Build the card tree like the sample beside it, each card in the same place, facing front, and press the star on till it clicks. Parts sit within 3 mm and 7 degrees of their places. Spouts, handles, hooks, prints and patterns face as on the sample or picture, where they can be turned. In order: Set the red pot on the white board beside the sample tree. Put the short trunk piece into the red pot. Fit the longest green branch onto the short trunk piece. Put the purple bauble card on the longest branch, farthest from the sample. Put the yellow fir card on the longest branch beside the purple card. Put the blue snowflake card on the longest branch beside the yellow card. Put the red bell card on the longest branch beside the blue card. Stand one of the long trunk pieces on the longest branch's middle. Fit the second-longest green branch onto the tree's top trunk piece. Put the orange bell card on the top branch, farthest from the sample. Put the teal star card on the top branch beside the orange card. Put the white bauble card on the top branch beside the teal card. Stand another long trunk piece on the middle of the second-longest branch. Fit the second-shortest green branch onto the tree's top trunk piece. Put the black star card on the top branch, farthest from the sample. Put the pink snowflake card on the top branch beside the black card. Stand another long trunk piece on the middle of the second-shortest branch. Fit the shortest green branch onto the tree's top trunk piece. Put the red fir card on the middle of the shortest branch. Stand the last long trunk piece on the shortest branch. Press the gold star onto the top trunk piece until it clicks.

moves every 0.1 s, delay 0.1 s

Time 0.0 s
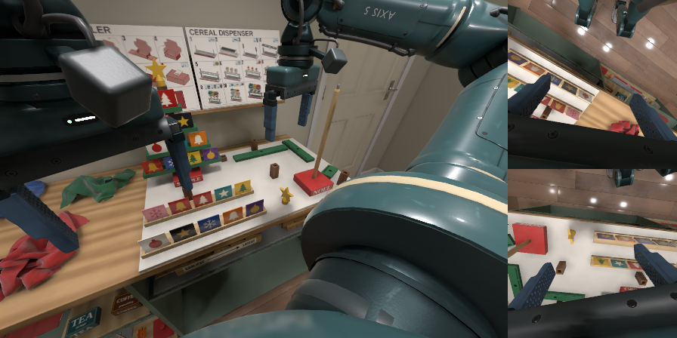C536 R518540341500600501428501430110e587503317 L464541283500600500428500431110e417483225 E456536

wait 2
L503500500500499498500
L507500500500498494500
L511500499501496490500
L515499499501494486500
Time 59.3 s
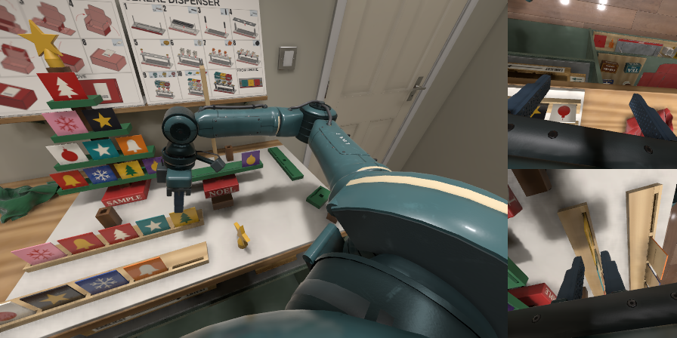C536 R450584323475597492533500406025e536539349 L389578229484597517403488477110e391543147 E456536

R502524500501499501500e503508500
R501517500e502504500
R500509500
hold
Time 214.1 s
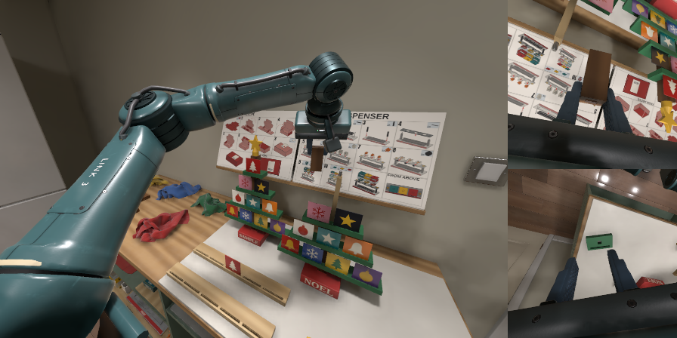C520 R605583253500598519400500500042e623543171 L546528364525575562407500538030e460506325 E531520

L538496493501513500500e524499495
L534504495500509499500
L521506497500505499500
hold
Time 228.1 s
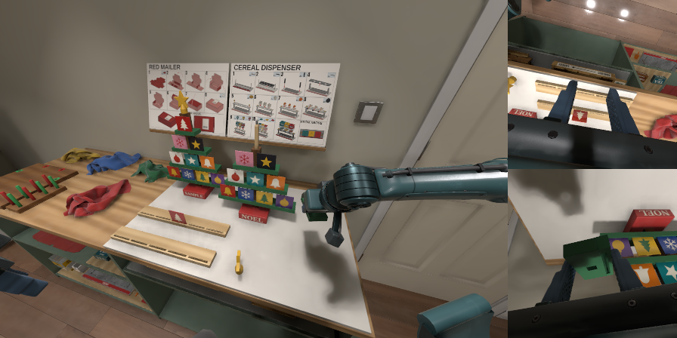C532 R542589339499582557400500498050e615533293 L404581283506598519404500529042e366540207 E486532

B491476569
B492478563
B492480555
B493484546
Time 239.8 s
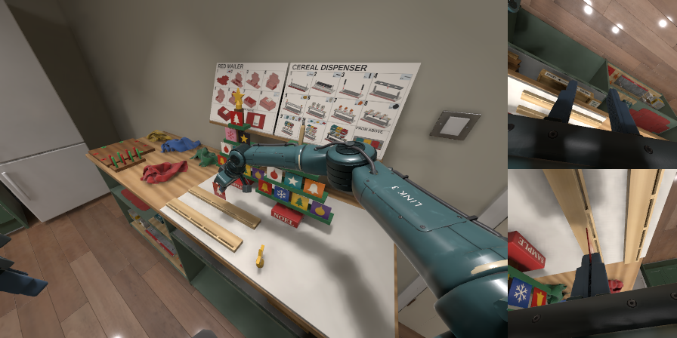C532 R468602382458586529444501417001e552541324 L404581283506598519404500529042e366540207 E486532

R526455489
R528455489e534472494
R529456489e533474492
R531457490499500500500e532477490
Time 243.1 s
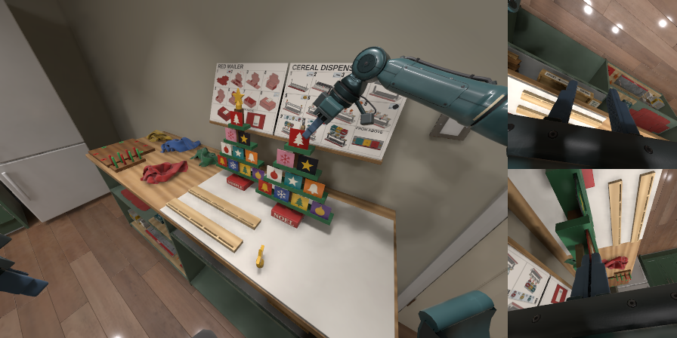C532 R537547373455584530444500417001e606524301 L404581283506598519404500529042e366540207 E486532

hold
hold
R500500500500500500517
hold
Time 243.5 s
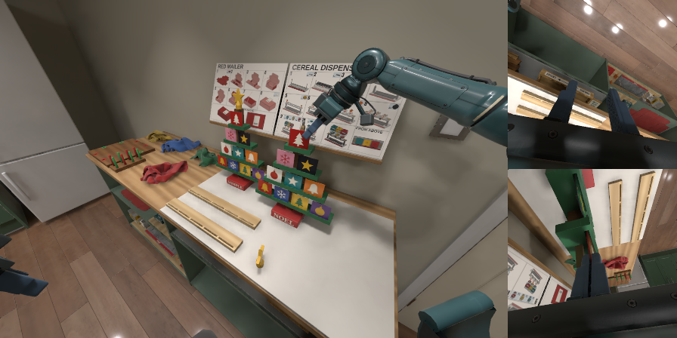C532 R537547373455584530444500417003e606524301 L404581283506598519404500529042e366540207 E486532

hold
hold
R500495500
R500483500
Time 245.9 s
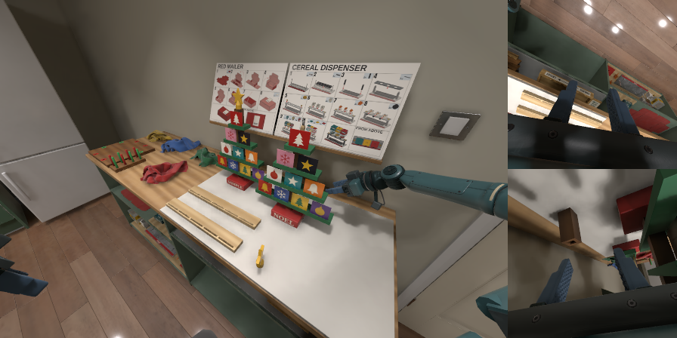C532 R577611391446561557427500431058e617550290 L404581283506598519404500529042e366540207 E486532

R508521526503503502500e483527518
R503511513
hold
hold
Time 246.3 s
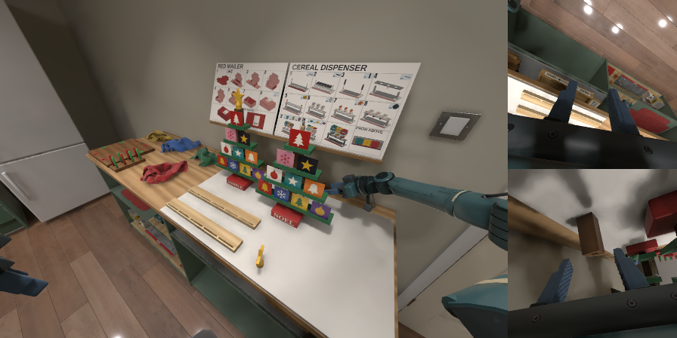C532 R579616398446559560426500433058e613557295 L404581283506598519404500529042e366540207 E486532

R500499500
R498501503
R491505509500499501500
R485510514501498501500e484516513
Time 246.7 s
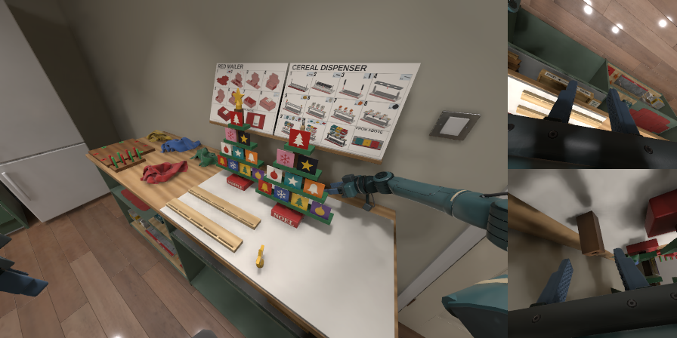C532 R577617400445559560426500433058e611558297 L404581283506598519404500529042e366540207 E486532

R485513516501499501500e481520514
R487514515e481518512
R490510511e485513509
R494507507
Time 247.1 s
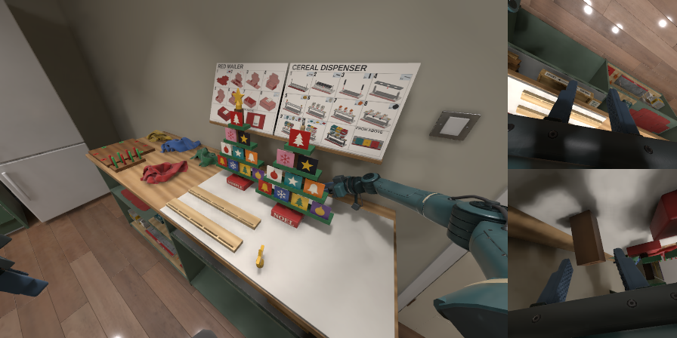C532 R571622406444557560427500432058e603565302 L404581283506598519404500529042e366540207 E486532

R497503503
R499502501
hold
R500500500500500500460
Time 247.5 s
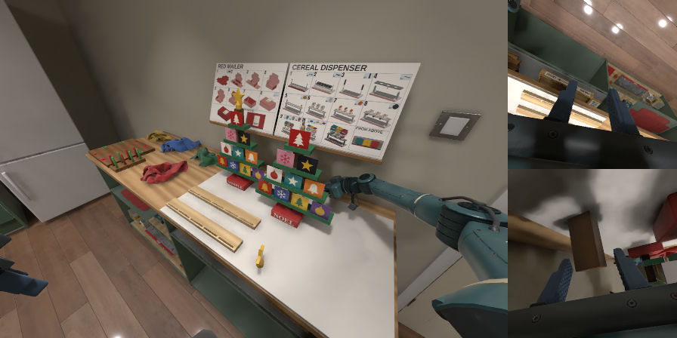C532 R571623407444557560427500432058e602566303 L404581283506598519404500529042e366540207 E486532

R500499500500500500460
R500500500500500500460
R500500500500500500460
R500500500500500500462
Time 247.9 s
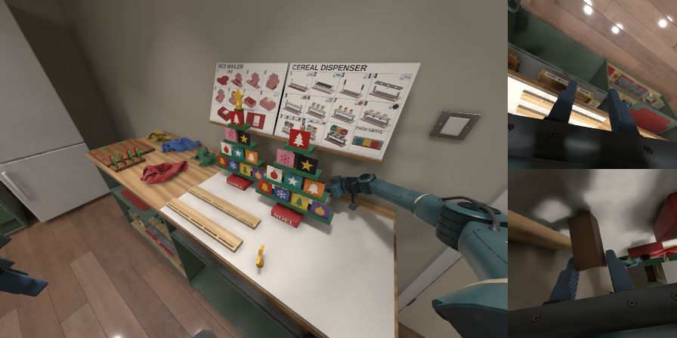C532 R571623407444557560427500432034e602566303 L404581283506598519404500529042e366540207 E486532

hold
hold
hold
R500489497500504500500
R499478494500508500500
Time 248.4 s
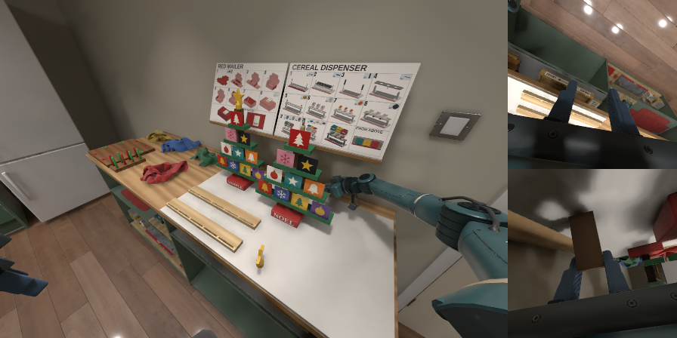C532 R571623407445558560426500433030e602566303 L404581283506598519404500529042e366540207 E486532

R498472488500510499500
R496473484500511499500
R496476483500510500500
R496479485500508501500
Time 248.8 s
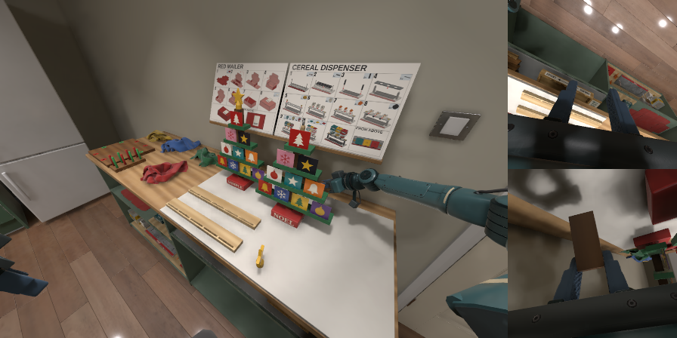C532 R570610400456558569416501446030e614552295 L404581283506598519404500529042e366540207 E486532

R497482488500506501500e510483489
R499484490499506501500
R500485491499506500500
R500483491500505500500
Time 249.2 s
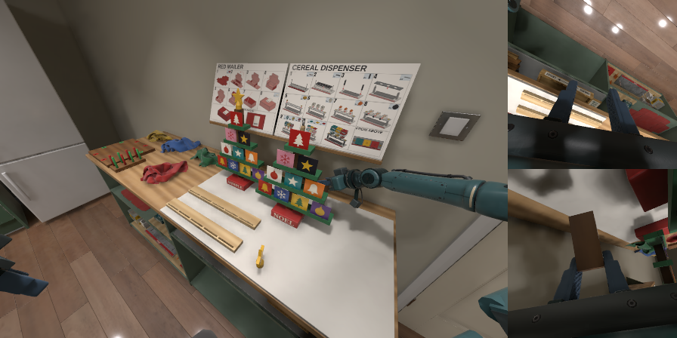C532 R569603395462558572411500454030e617546291 L404581283506598519404500529042e366540207 E486532

R501478489500506500500
R502471487499508500500
R502460488500511500500
R501451489500514500500
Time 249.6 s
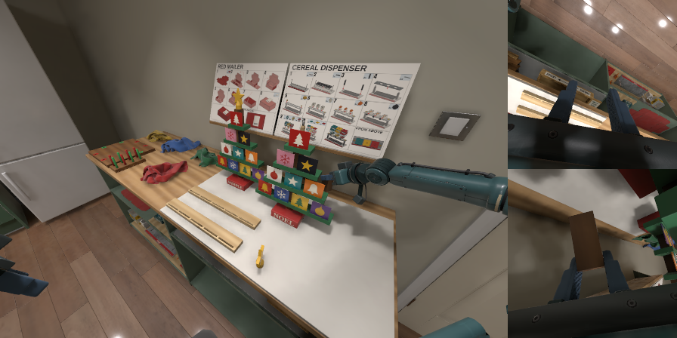C532 R570591390471558576407500464030e622543284 L404581283506598519404500529042e366540207 E486532

R500445493500515500500
R499444496500515500500
R497445499500514500500
R496446501500514500500e490484515
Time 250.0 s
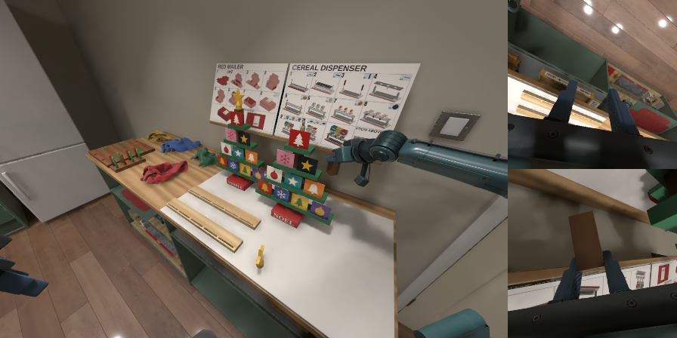C532 R570570387486558580402500482030e622541282 L404581283506598519404500529042e366540207 E486532

R495446502500515500500e488479517
R494445502500515500500e485479520
R492446502499515500500e481478523
R490447501499515500500e477475524
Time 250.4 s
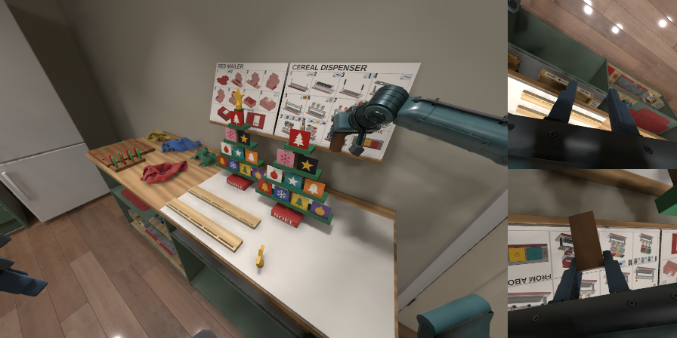C532 R567544388505558581400500507030e615531292 L404581283506598519404500529042e366540207 E486532

R485449499500516500500e471471525
R479451497500517500500e465469526
R471459494500518499500e460466524
R464470491499517499500e456465521
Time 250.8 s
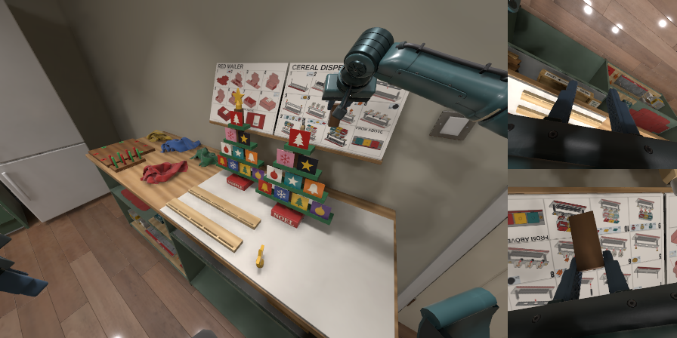C532 R559523386525559577405500531030e601518302 L404581283506598519404500529042e366540207 E486532

R457483488500516499500e454471519
R454493486500516500500e452478518
R460502487500514500500
R470506490500511500500
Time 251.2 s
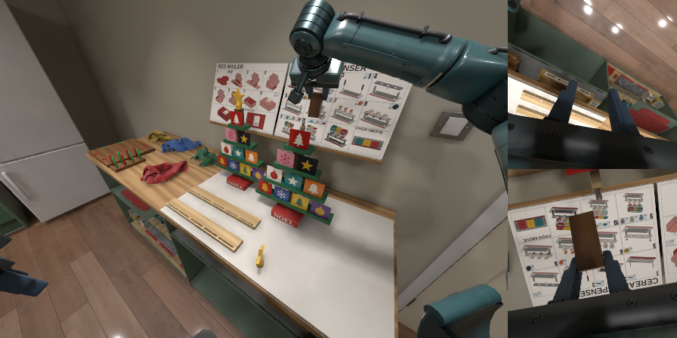C532 R543519381541559570414500550030e586509308 L404581283506598519404500529042e366540207 E486532

R485505494500506500500
R495502498
hold
hold
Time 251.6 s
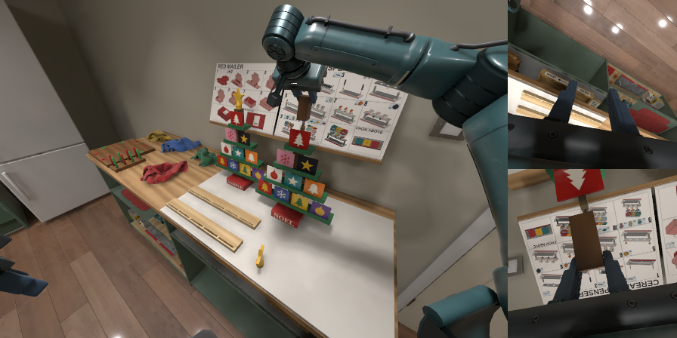C532 R537520379546559567418500557030e577507311 L404581283506598519404500529042e366540207 E486532

R503500505
R505500509502499500500
R506503510
R504505507502499499500
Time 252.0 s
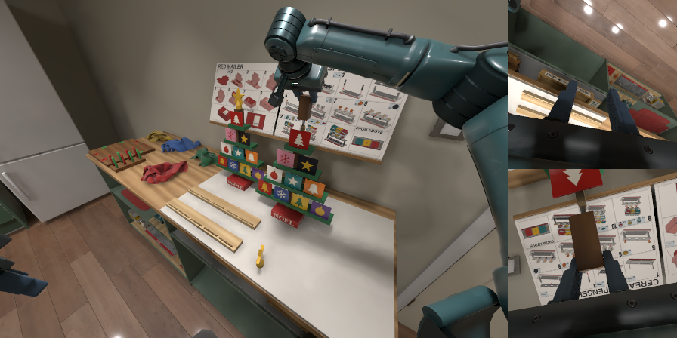C532 R538521382545558568417499556030e578508311 L404581283506598519404500529042e366540207 E486532

R502506503
R500507501
R500507500
R500507500
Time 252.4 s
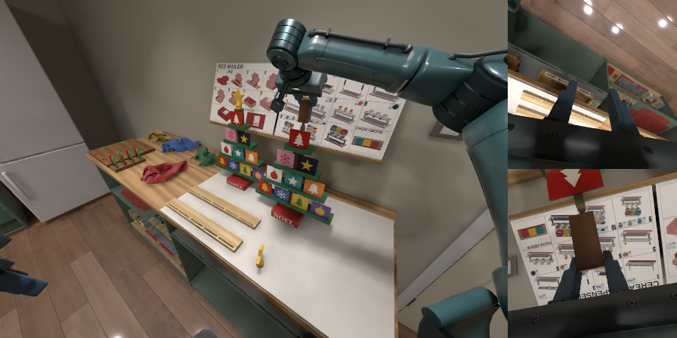C532 R539524383545556569417499556030e579510312 L404581283506598519404500529042e366540207 E486532

hold
R500502500
hold
hold
R500506500
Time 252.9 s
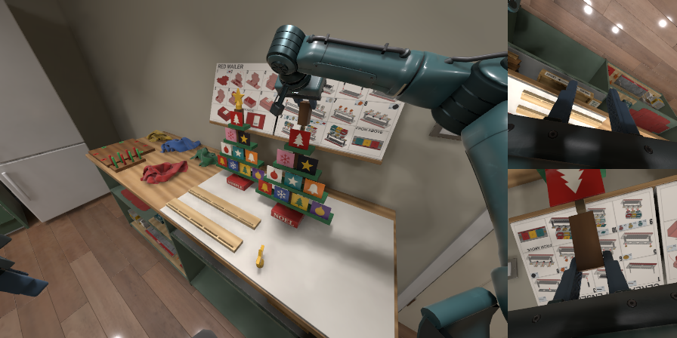C532 R539525383545556569417499556030e579510312 L404581283506598519404500529042e366540207 E486532

R500513500
R500520500
R500524500e504507502
R500528500e504508502
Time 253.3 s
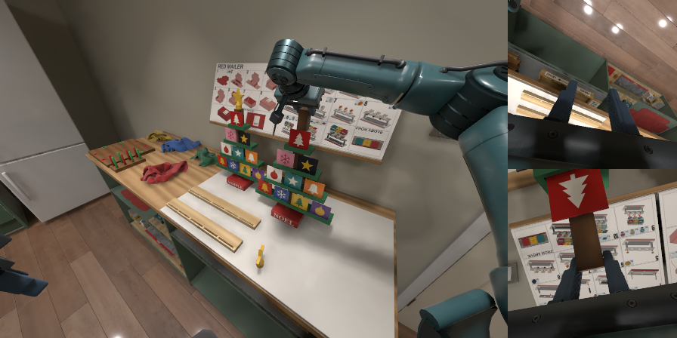C532 R539533383546556569417499556030e580513313 L404581283506598519404500529042e366540207 E486532

R500528500e503510503
R500523500e502509503
R500515500
R500507499
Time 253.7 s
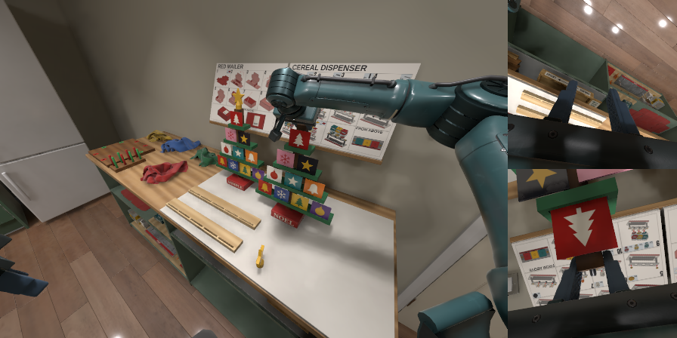C532 R539542383545557569417499556030e581517314 L404581283506598519404500529042e366540207 E486532

hold
hold
R500501500500500500512
hold
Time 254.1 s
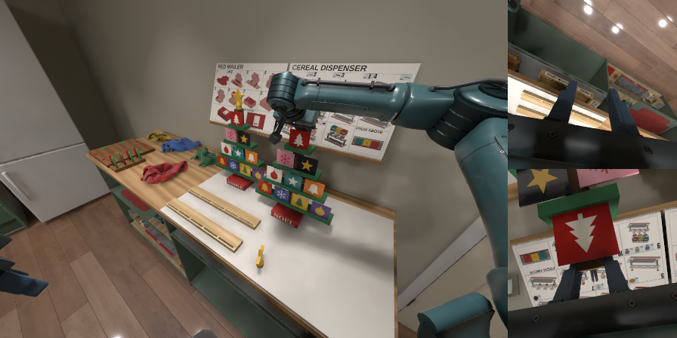C532 R539543383545557569417499556031e582517314 L404581283506598519404500529042e366540207 E486532

R500500500
hold
R499498499
R493491491
R487484483499500500490
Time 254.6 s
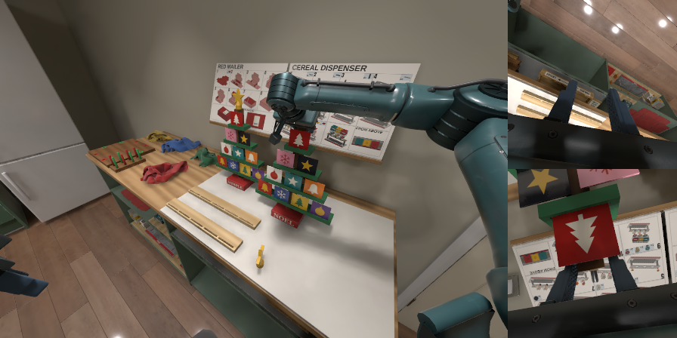C532 R538543383545557569417499556042e581517314 L404581283506598519404500529042e366540207 E486532

R483481478e491485497
R483485476499499501500e492479493
R482502474497498503500e495480492
R482520472494497504500e498490496
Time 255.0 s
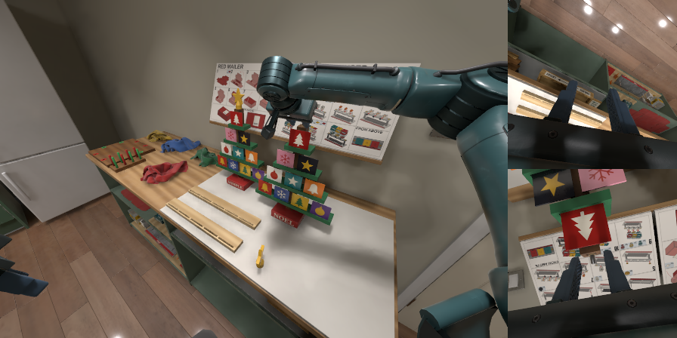C532 R532536374544557569417499555032e579511312 L404581283506598519404500529042e366540207 E486532

R482533471492496505500e498497499
R481540471491496505500e498499500
R482542470491496505500e497506504
R482542470492496505500e497511507
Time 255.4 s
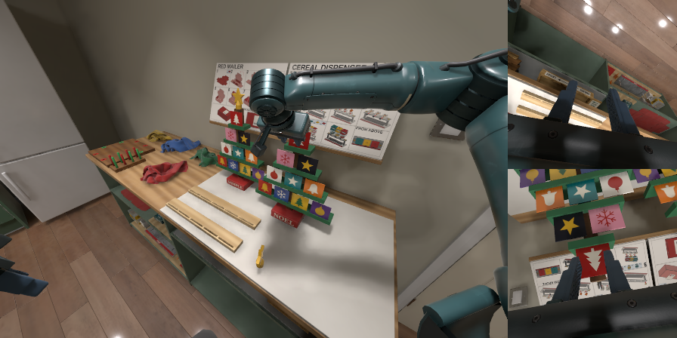C532 R524551360536568564413499550032e577509312 L404581283506598519404500529042e366540207 E486532

R483544471492496505500e496514508
R483544472491496504500e494515509
R483544472491496504500e493517510
R484543472491496504500e493518510
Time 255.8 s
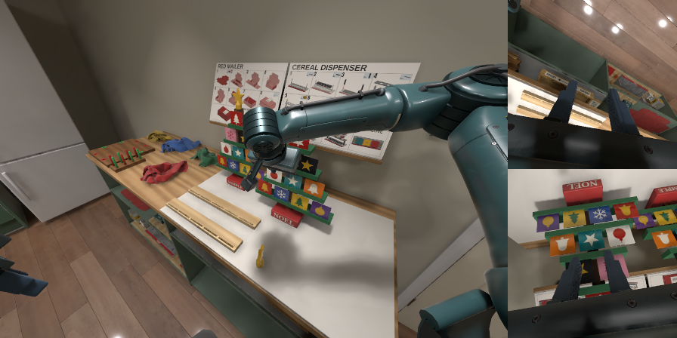C532 R517570348528578556411499545032e575515316 L404581283506598519404500529042e366540207 E486532

R484544472491496504500e492520510
R485545472491496504500e490521509
R485545473491496504500e490522509
R486545473491496504500e491529509
